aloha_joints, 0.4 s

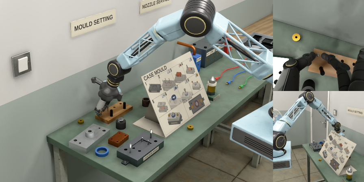R joints -48 50 -26 91 30 23 75, 797 397 50, 38 8 -92, 38 -92 7, 16, tips 0 -21 176, 30 125 157, 0 19 178, -30 124 157. Torso joints 527. Base. Camera -574 1440 1023, 66 -61 -45, -67 -74 2
[-0.841, 0.869, -0.455, 1.590, 0.527, 0.399, 1.311, 0.11, 0.000, -0.021, 0.176, 0.030, 0.125, 0.157, 0.000, 0.019, 0.178, -0.030, 0.124, 0.157, 0.527, 0.000, 0.000, 0.000]

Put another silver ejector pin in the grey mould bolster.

[-0.840, 0.869, -0.455, 1.590, 0.527, 0.399, 1.311, 0.03, 0.000, -0.014, 0.176, 0.030, 0.124, 0.157, 0.000, 0.012, 0.178, -0.030, 0.124, 0.157, 0.527, 0.000, 0.000, 0.000]
